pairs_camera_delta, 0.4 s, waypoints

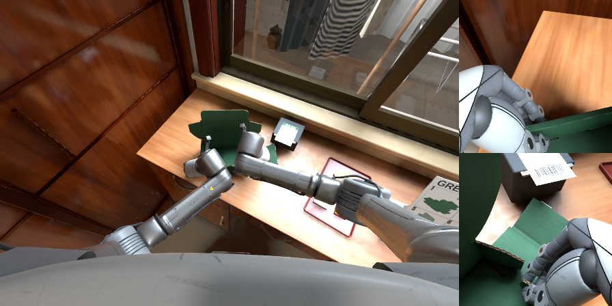R 92 25 897, -37 33 87, 92 0 39, 0, tips 17 42 133, 25 58 135, 7 57 133, -11 54 131. L -123 55 883, 22 6 97, 95 -25 -20, 6, tips 17 -40 134, 25 -59 134, 6 -66 135, -11 -65 131. Base. Head 2 58. Camera 816, 0 -53 -85

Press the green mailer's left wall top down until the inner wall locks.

R: position x=+2 y=+5 z=+3 rotation rx=-0.1 ry=-0.7 rz=-0.1 thumb thumb_x=+0 thumb_y=-1 thumb_z=+0 index index_x=+0 index_y=+0 index_z=+0 middle middle_x=+0 middle_y=+0 middle_z=+0 ring ring_x=+0 ring_y=+1 ring_z=+0 | L: position x=-1 y=+0 z=+1 rotation rx=+0.2 ry=+0.0 rz=+0.1 grip=-6 thumb thumb_x=-6 thumb_y=-29 thumb_z=-12 index index_x=-3 index_y=+13 index_z=-6 middle middle_x=+0 middle_y=+3 middle_z=-1 ring ring_x=+0 ring_y=+3 ring_z=-1 | base forward=+0 left=+0 turn_left=+0.0
